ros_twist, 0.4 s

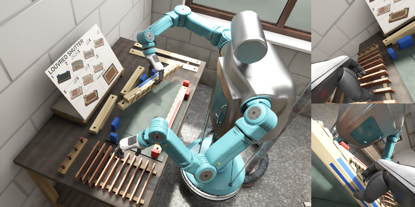R 467 -158 133, 18 18 -97, -68 73 1, 32, tips 15 23 124, 22 70 125, 4 71 125. L 591 276 122, 0 0 -100, -100 0 0, 45, tips 15 -17 124, 21 -77 125, 4 -77 126. Base. Camera 573 779 1040, -9 -64 -76, -100 6 7

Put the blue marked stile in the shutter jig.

right_twist: {linear: {x: 0.180, y: 0.126, z: -0.049}, angular: {x: 0.01, y: -0.01, z: 0.73}}
right_gripper: {position: 0.017}
right_thumb: {thumb_x: 0.000, thumb_y: 0.000, thumb_z: 0.000}
right_index: {index_x: 0.000, index_y: 0.000, index_z: 0.000}
right_middle: {middle_x: 0.000, middle_y: 0.000, middle_z: 0.000}
left_twist: {linear: {x: 0.000, y: 0.000, z: 0.000}, angular: {x: 0.00, y: 0.00, z: 0.00}}
left_gripper: {position: 0.045}
left_thumb: {thumb_x: 0.000, thumb_y: 0.000, thumb_z: 0.000}
left_index: {index_x: 0.000, index_y: 0.000, index_z: 0.000}
left_middle: {middle_x: 0.000, middle_y: 0.000, middle_z: 0.000}
cmd_vel: {linear: {x: 0.000, y: 0.000}, angular: {z: 0.000}}
